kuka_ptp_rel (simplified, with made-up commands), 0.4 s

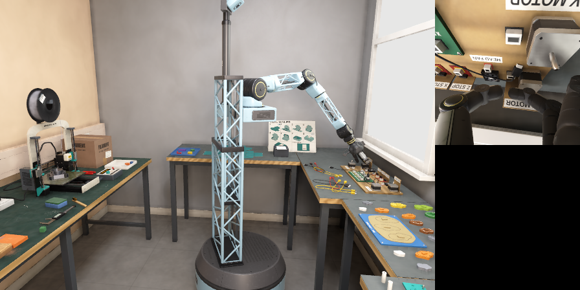R joints -28 79 -31 82 -15 -3 -27, 924 18 56, 53 -28 -80, 36 93 -8, 9, tips 0 -21 158, 30 123 158, 0 12 157, -30 124 157. Torso joints 738. Base. Camera -505 -1774 635, 19 96 -21, 98 -19 0

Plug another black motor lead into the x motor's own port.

PTP_REL {A1 -0.94, A2 -2.83, A3 -0.41, A4 3.96, A5 -0.32, A6 -1.16, A7 -0.28}
GRIP(26.3)
SET_middle({middle_x 0.0, middle_y 3.8, middle_z 1.6})
SET_base({forward -0.2, left 0.0, turn_left 0.05})
